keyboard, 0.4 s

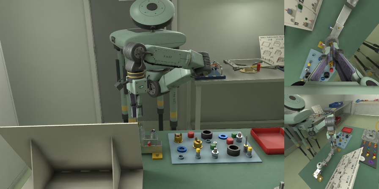R -34 395 934, 0 100 0, -43 0 90, 4. Base. Camera 1425, -2 32 95, 100 5 0

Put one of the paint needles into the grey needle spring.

> f21 x4
